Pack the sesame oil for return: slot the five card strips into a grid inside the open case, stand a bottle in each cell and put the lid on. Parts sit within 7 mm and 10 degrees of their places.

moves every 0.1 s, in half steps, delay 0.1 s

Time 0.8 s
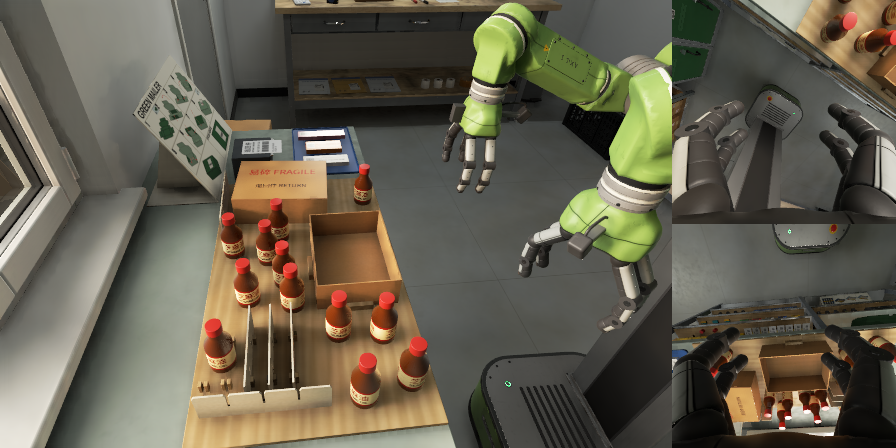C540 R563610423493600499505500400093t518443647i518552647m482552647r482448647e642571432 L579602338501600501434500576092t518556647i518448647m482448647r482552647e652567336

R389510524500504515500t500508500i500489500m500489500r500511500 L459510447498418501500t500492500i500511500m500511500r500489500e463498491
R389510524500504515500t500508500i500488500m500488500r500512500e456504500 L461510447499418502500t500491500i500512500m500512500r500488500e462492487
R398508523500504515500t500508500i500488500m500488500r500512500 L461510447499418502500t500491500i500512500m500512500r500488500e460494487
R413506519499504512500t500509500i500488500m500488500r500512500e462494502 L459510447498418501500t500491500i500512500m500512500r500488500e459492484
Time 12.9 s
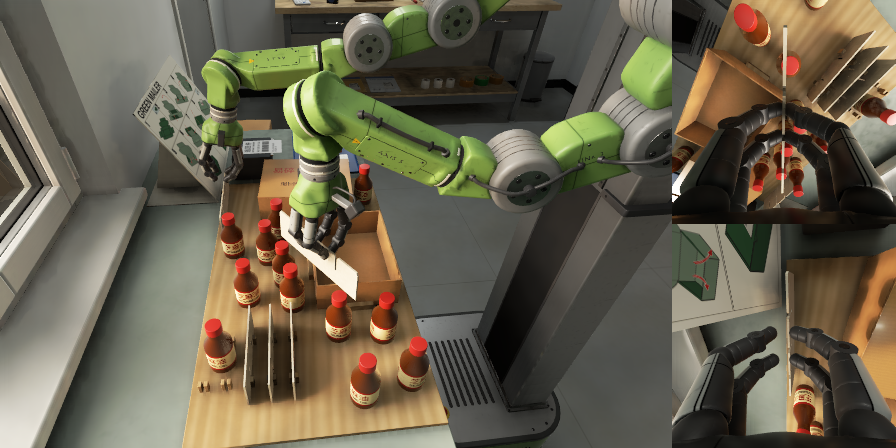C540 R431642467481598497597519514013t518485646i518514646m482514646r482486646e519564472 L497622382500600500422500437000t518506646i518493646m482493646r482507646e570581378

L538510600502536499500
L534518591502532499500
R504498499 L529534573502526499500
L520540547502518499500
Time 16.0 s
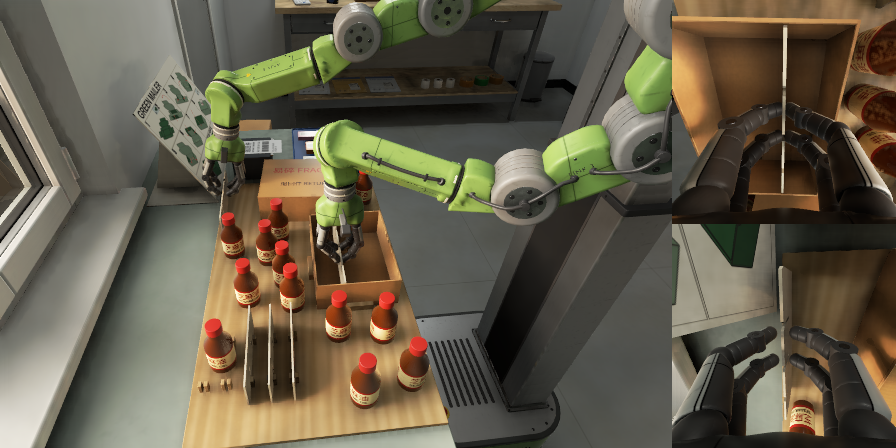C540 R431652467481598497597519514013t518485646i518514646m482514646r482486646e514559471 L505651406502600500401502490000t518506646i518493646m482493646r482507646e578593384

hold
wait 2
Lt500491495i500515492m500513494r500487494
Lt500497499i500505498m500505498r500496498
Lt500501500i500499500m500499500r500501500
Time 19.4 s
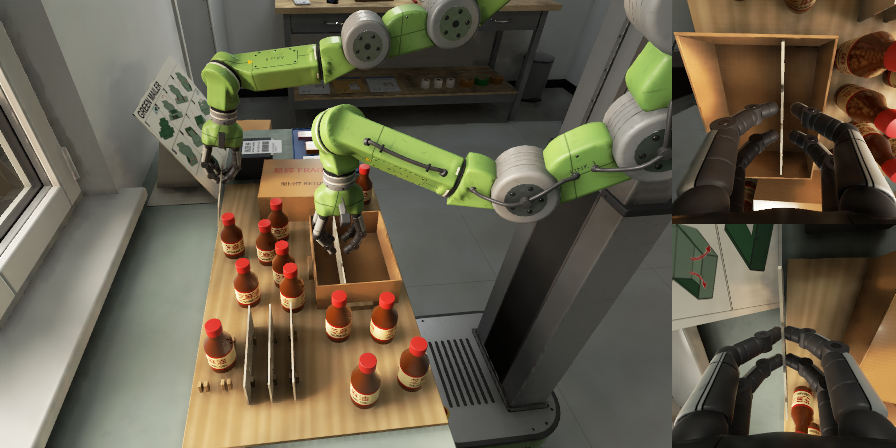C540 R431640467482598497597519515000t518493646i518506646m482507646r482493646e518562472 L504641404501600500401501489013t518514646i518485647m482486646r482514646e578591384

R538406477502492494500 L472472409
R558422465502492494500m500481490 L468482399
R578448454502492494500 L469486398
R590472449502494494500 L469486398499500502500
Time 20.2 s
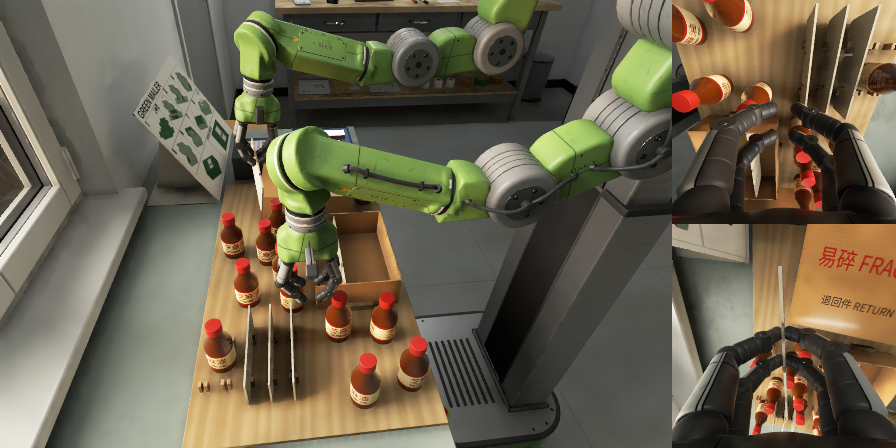C540 R460620450486599498596514525000t518493646i518506646m482507646r482493646e542569466 L491633363501600501401501489013t518514646i518485647m482486646r482514646e567584373

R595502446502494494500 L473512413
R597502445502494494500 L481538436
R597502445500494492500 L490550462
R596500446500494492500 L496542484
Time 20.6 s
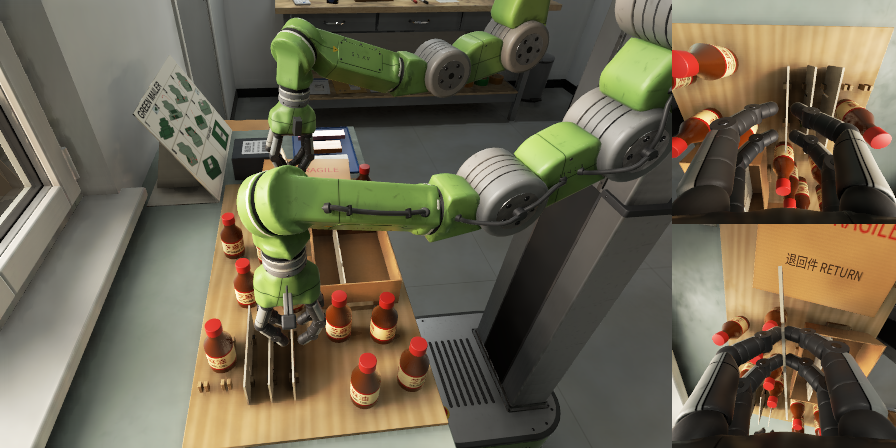C540 R480620438489599498595511529000t518493646i518506646m482507646r482493646e557574464 L486638346502600501401502489013t518514646i518485647m482486646r482514646e560582366

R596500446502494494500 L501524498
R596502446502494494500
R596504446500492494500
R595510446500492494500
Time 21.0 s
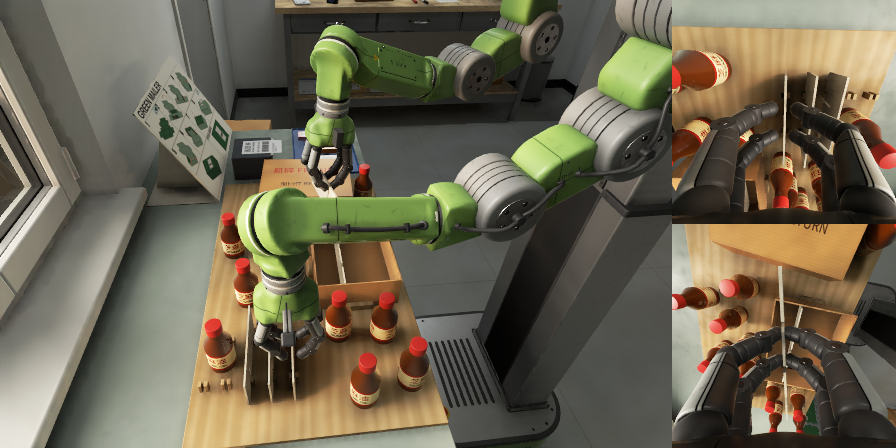C540 R500620427492600498594508533000t518493646i518506646m482507646r482493646e570575464 L485643345501600500401501489013t518514646i518485647m482486646r482514646e559584365

R584526453
R562550466501496496500
R539558480 L499500502
R519546491
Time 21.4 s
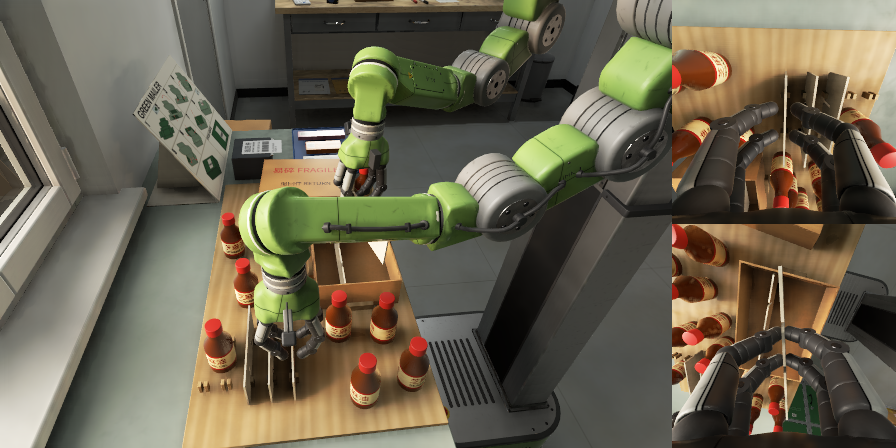C540 R515627418494600499593506537000t518493646i518506646m482507646r482493646e578579465 L485643345501600500401501489013t518514646i518485647m482486646r482514646e559584365

R507526498
hold
hold
hold
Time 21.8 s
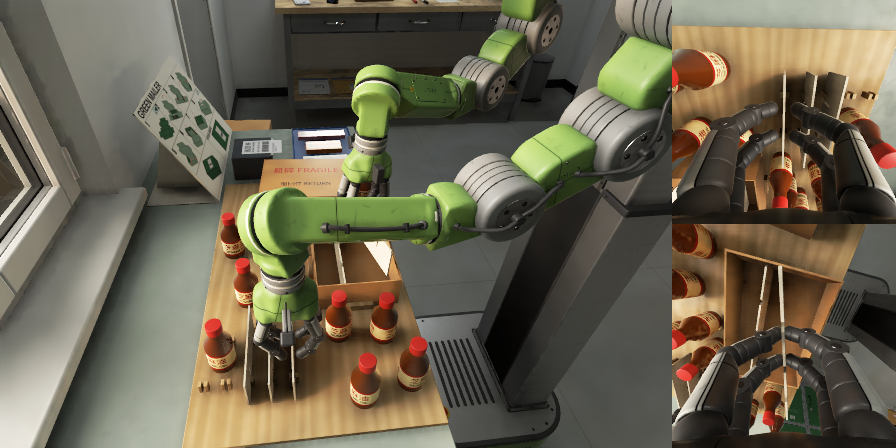C540 R516632417495600498593505537000t518493646i518506646m482507646r482493646e579582466 L485643346501600500401501489013t518514646i518485647m482486646r482514646e559584365

hold
hold
R501500502
R499502504 L501498502
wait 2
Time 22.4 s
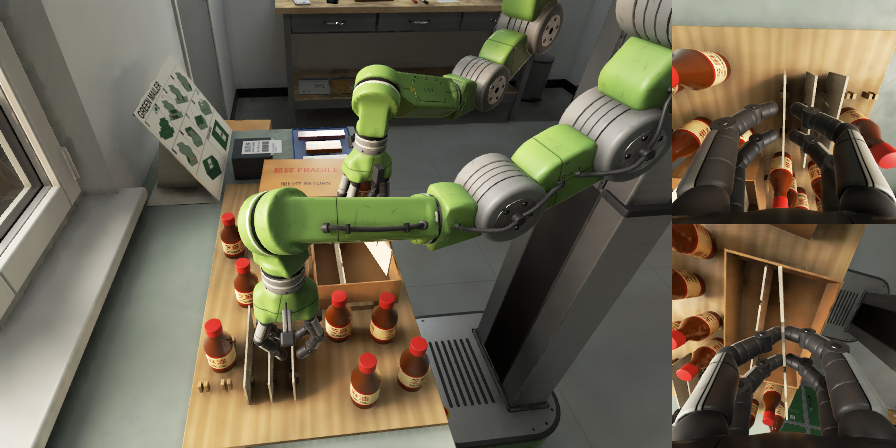C540 R516632417495600498593505537000t518493646i518506646m482507646r482493646e579582466 L485643346501600500401501489013t518514646i518485647m482486646r482514646e559584365

R502498501
hold
R502500501 L502500501
R502510501498502499500 L502510501
R502522501 L501520502
R502536501 L501526502
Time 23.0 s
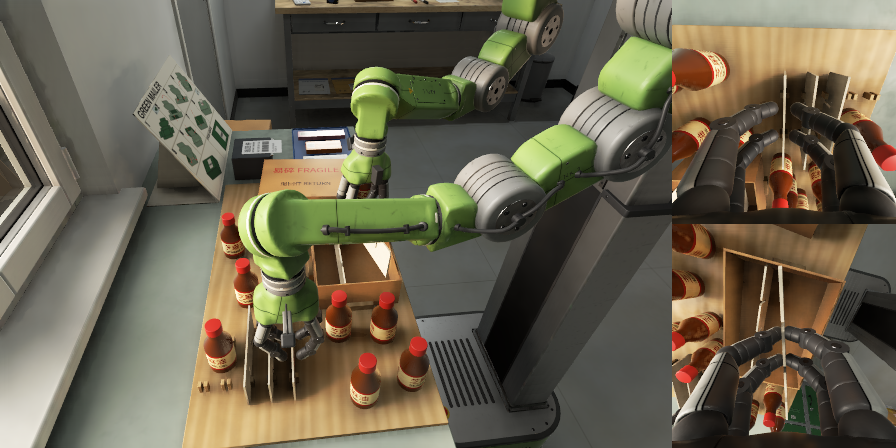C540 R516634417495600498593505536000t518493646i518506646m482507646r482493646e579582466 L485645346501600500401501489013t518514646i518485647m482486646r482514646e559584365

R502546501500502500500 L501526502
R501554502500504500500 L502522501
R503554503500508500500 L504518501
R506542502499516502500
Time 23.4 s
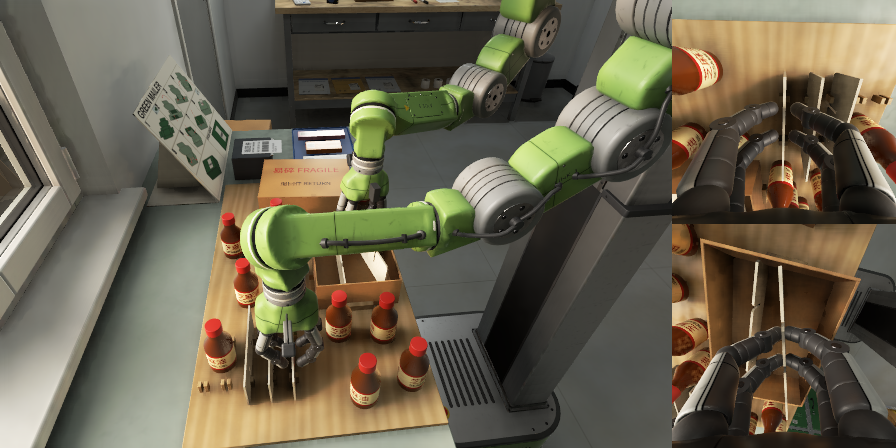C540 R516644417496600498594504534000t518493646i518506646m482507646r482493646e579586466 L485650346501600500401501489013t518514646i518485647m482486646r482514646e559586365

R508526502499524502500
R508514502498526501500 L502498501499500502500
R508508502498524499500
R506506502500518500500
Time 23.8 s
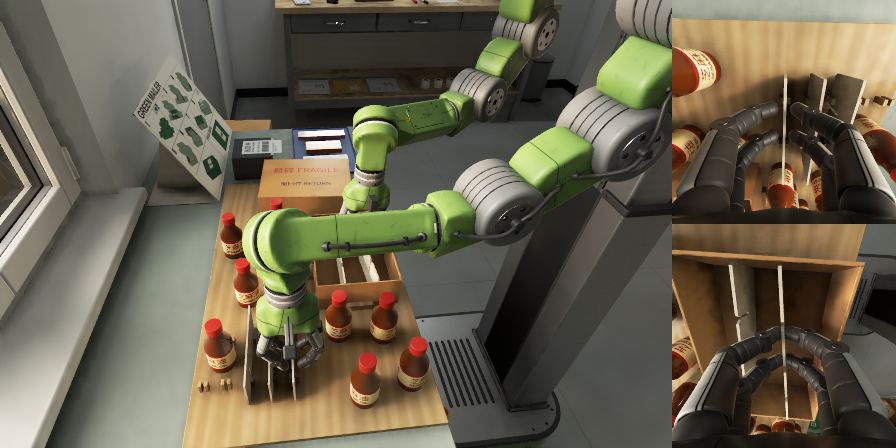C540 R517650417495600498598505518000t518493646i518506646m482507646r482493646e580589467 L485651346500600500401500489013t518514646i518485647m482486646r482514646e560586365

R504504501500512500500
R502504501
R502504501
R502504501
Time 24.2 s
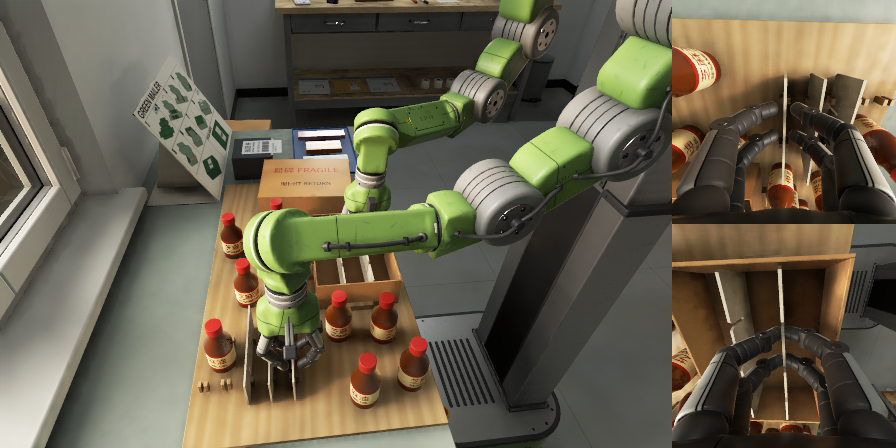C540 R518651418495600499599505510000t518493646i518506646m482507646r482494646e581590467 L485651346500600500401500489013t518514646i518485647m482486646r482514646e560587366

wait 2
Rt500508496i500486493m500485492r500514493
Rt500503499i500495498m500495498r500505498
Rt500499500i500501500m500501500r500499500
Rt500499500i500501500m500501500r500499500
Rt500498500i500502500m500502500r500498500
hold
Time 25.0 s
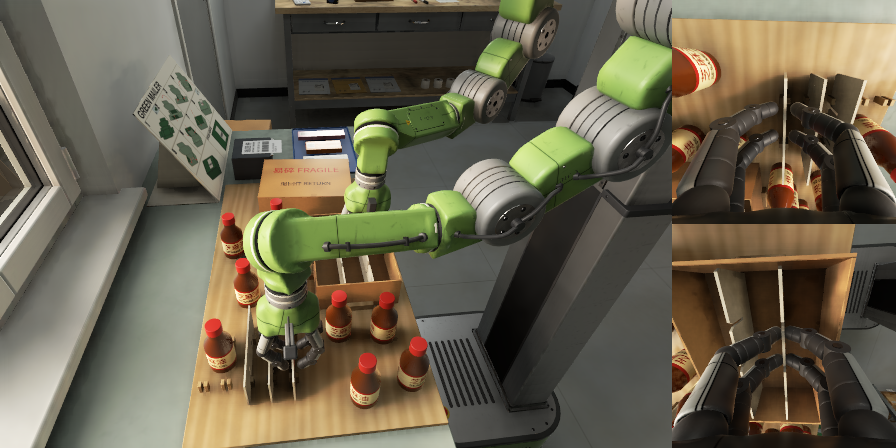C540 R518651417495600499599505510001t518491646i518508646m482509647r482492646e581590467 L485651346500600500401500489013t518514646i518485647m482486646r482514646e560587365

hold
L501498502
Ri500502500m500502500r500498500
Rt500499500
Ri500502500
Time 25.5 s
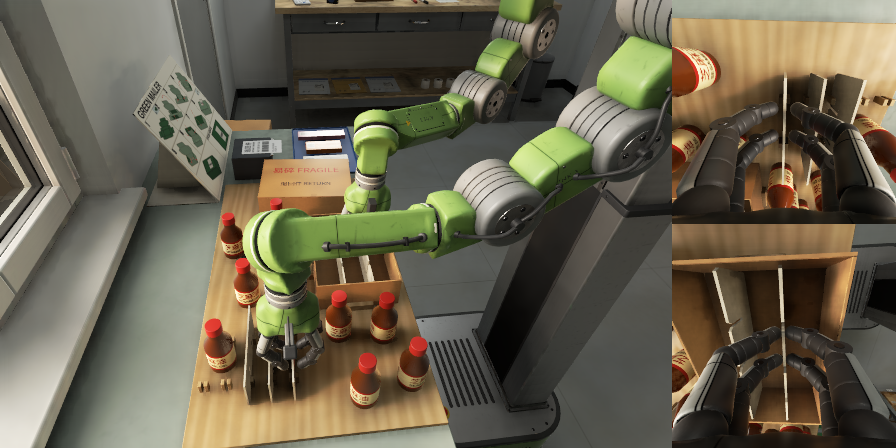C540 R518651417495600499599505510003t518490646i518510646m482510646r482490646e581590467 L485651346500600500401500489013t518514646i518485647m482486646r482514646e560587366

hold
hold
Rt500497500i500503500m500503500r500497500
hold
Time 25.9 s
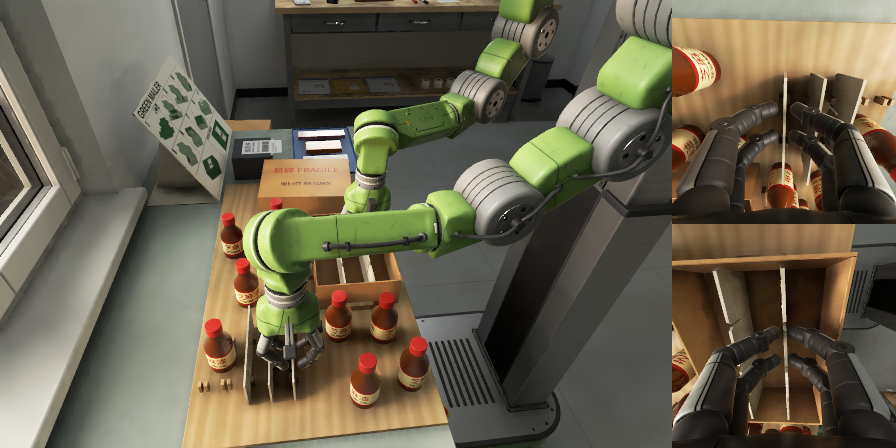C540 R518651417495600499599505510006t518489646i518511646m482512646r482489646e581590467 L485651346500600500401500489013t518514646i518485647m482486646r482514646e560587366

hold
hold
hold
hold
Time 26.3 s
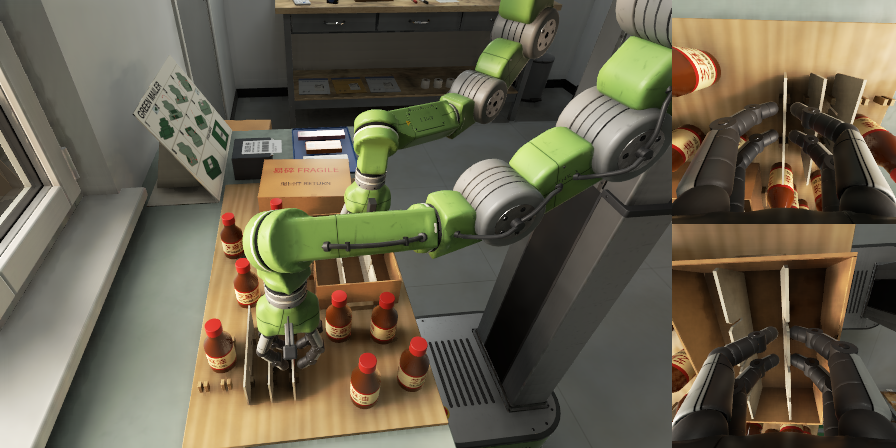C540 R518651417495600499599505510012t518486646i518514646m482514647r482486646e581590467 L485651346500600500401500489013t518514646i518485647m482486646r482514646e560587366

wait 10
R499498502t500503500i500496500m500496500r500504500
R498498501m500495500r500505500
Rt500504501i500495500m500495500
Rt500504501i500495500m500495500r500505500
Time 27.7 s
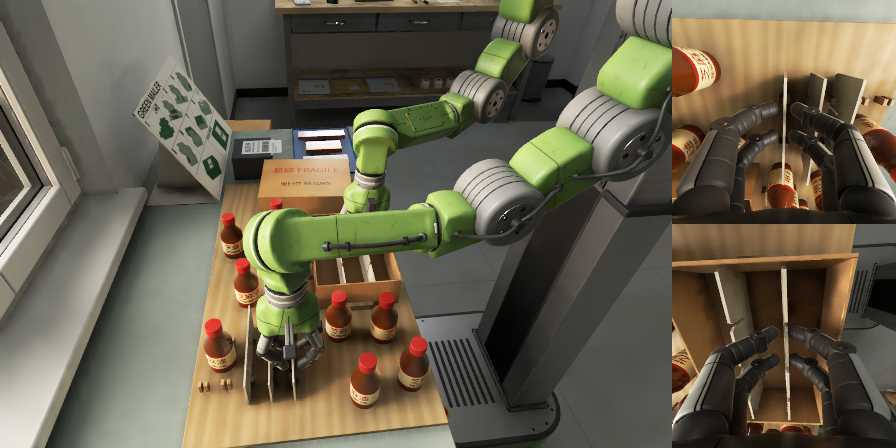C540 R517651417495600499599505510007t518488646i518512646m482512647r482488647e581590467 L485651346500600500401500489013t518514646i518485647m482486646r482514646e560587366

Rt500504500i500495500m500495500r500505500
Rt500505500i500495500m500495500r500505500
R502496501t500504498i500495498m500495498r500505498
R502496501t500509496i500488494m500488494r500512494
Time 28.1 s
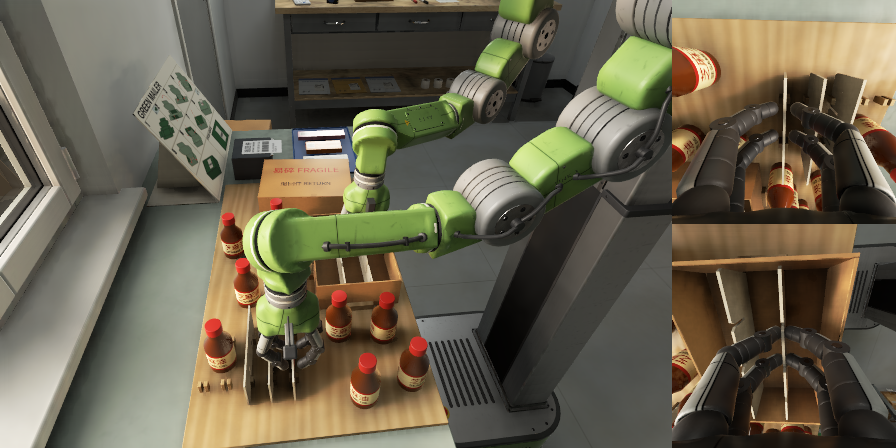C540 R517651417495600499599505510000t518492647i518508647m482508647r482492647e580590467 L485651346500600500401500489013t518514646i518485647m482486646r482514646e560587366

Rt500513493i500481489m500480489r500519489
Rt500513493
hold
hold
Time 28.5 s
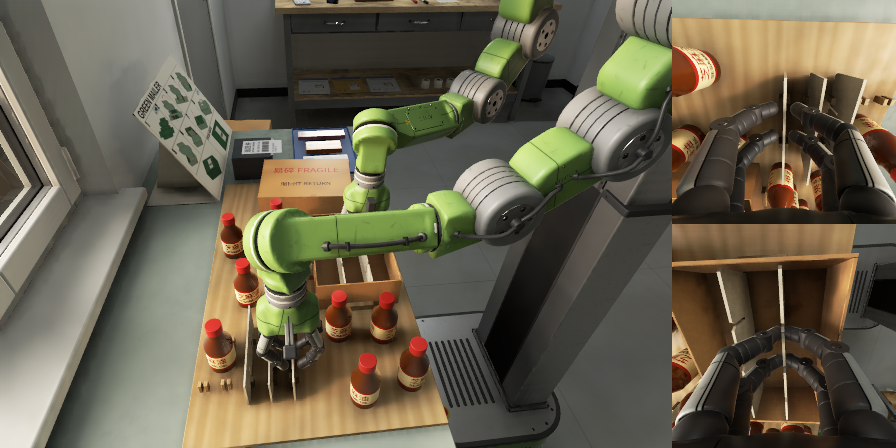C540 R517651417495600499599505510000t518493646i518507646m482507646r482494646e580590467 L485651346500600500401500489013t518514646i518485647m482486646r482514646e560587366

R501498502500502494500 L502498501
R503496503501502488500
R503500503501500490500
R501504502
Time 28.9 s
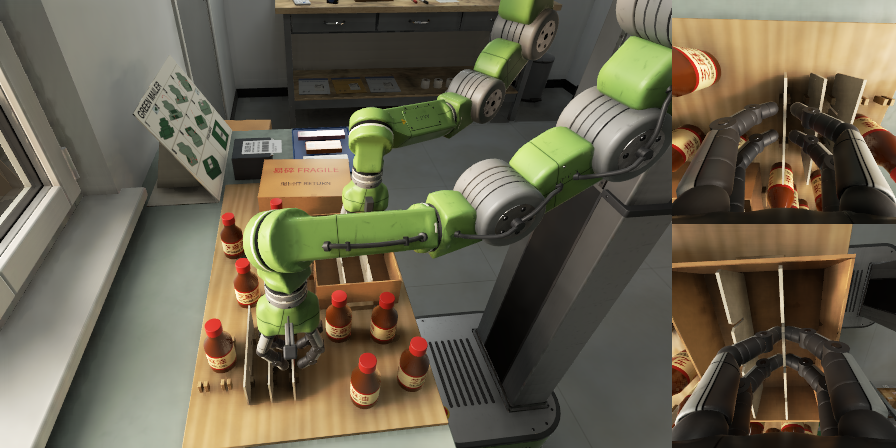C540 R518650418500600499600500510000t518493646i518507646m482507646r482494646e579589466 L485651346500600500401500489013t518514646i518485647m482486646r482514646e560587366

hold
hold
hold
Rt500506498i500491496m500490496r500509496
Rt500499500i500499500m500499500r500501500
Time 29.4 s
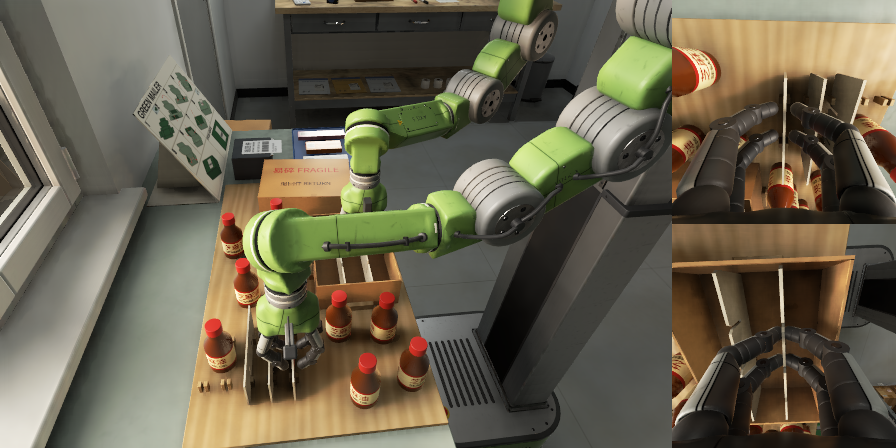C540 R518651418502600499599499510000t518493646i518507646m482507646r482493646e578589465 L485651346500600500401500489013t518514646i518485647m482486646r482514646e560587366

Ri500501500m500501500r500499500
Rt500499500i500501500m500502500r500499500
Rt500499499i500502499m500502499r500498499
Rt500498499
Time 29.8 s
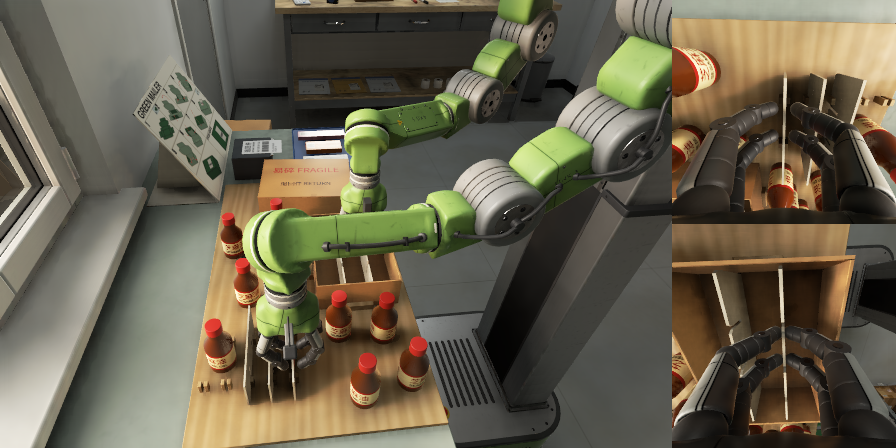C540 R517651418502600499599499510002t518491647i518509647m482509647r482491647e578589465 L485651346500600500401500489013t518514646i518485647m482486646r482514646e560587366

Ri500502500m500501500
Rt500499500m500502500r500498500
hold
Ri500501500
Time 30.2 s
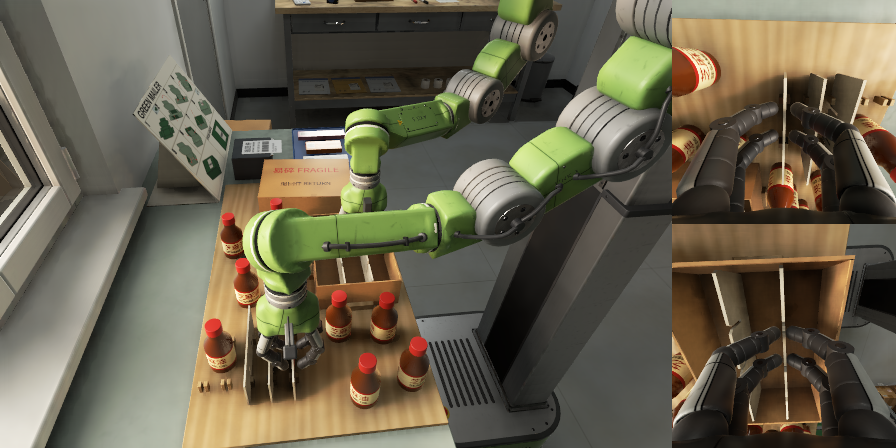C540 R518651418502600499599499510005t518489646i518510646m482511646r482490646e578589465 L485651346500600500401500489013t518514646i518485647m482486646r482514646e560587366

Rt500499500
Ri500501500
hold
hold
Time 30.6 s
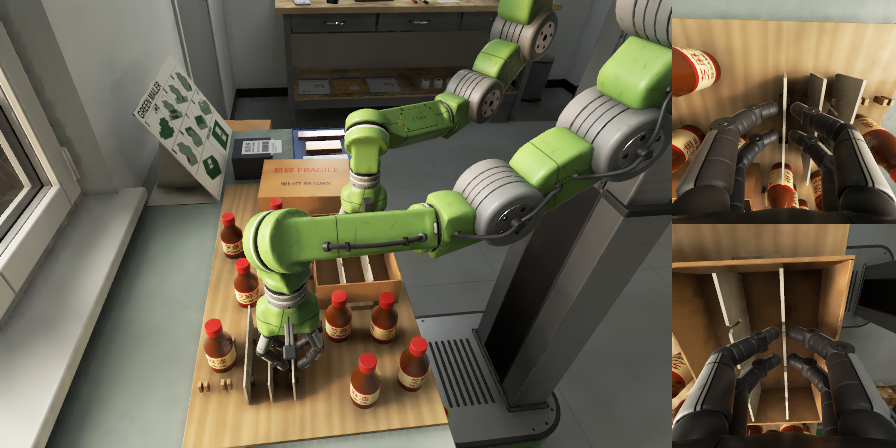C540 R518651418502600499599499510007t518488646i518511646m482512646r482489646e578589465 L485651346500600500401500489013t518514646i518485647m482486646r482514646e560587366

Rt500497500i500503500m500503500r500497500
hold
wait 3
Rt500496500i500504500m500504500r500496500 Lt500497500i500503500m500502500r500498500
Rt500491500i500510500m500509500r500490500 Lt500495500i500505500m500504500r500496500
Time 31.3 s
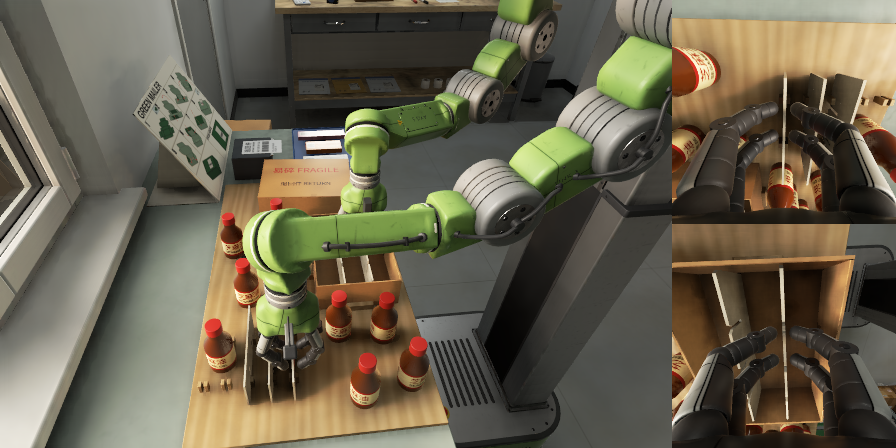C540 R518651418502600499599499510013t518485646i518514646m482515646r482486646e578589465 L485651346500600500401500489013t518514646i518485647m482486646r482514646e560587366

Rt500488500i500512500m500512500r500488500 Li500505500m500504500r500496500
Lt500495500i500506500m500505500r500496500
Lt500495500i500506500m500505500r500496500
Lt500495500i500505500m500505500r500496500
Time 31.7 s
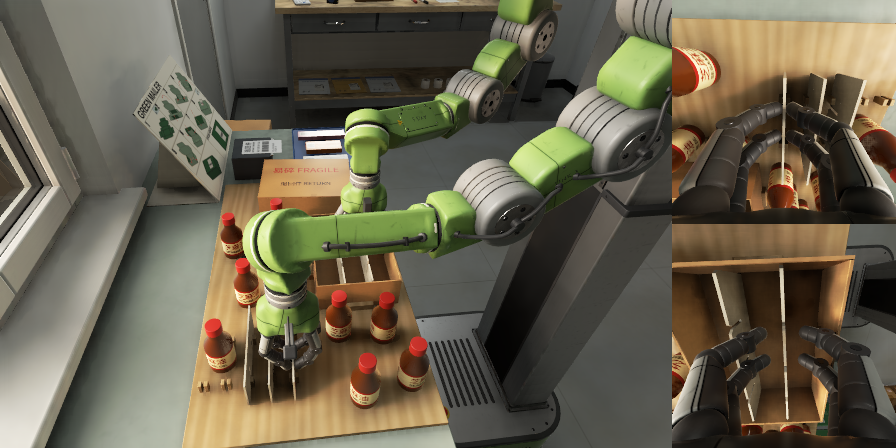C540 R518651418502600499599499510036t518473646i518526646m482526646r482474646e578589465 L485651346500600500401500489001t518508647i518491647m482491646r482510646e560587366

Lt500501500i500501499m500505500r500495500
Lt500496498i500507497m500505498r500496498
Lt500491495i500514493m500512494r500489494
Lt500485493i500521490m500518490r500482490
R502496501 L502496501t500485493i500521489m500518490r500481490
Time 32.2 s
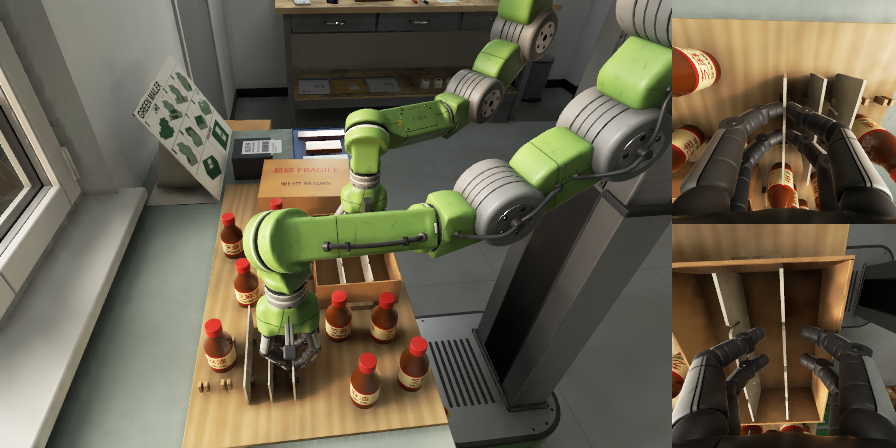C540 R518651418502600499599499510038t518473646i518527646m482527646r482473646e578589465 L485651346500600500401500489000t518507647i518493647m482493646r482508646e560587366

R502484501 L502480501
R503470503499504502500 L502462501500498500500
R504462509495518503500 L501442502500488500500
R504464522491534504500 L503430503500476500500
